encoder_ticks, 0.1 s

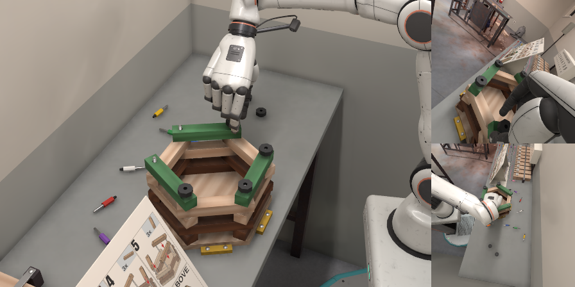R joints 30 13 92 1 110 -151, 518 -118 182, 0 5 -100, 17 98 5, 20, tips 22 37 177, 22 95 178, 9 62 99, -14 56 87, -31 56 80. Torso joints 404. Base. Camera 424 879 969, 11 -75 -65, -99 -15 0
2390,2200,3098,2058,3302,331,20,22,37,177,22,95,178,9,62,99,-14,56,87,-31,56,80,404,0,0,2048

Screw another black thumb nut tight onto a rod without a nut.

2375,2205,3081,2048,3283,356,20,21,37,176,21,95,178,8,63,102,-14,55,90,-31,56,83,404,0,0,2048
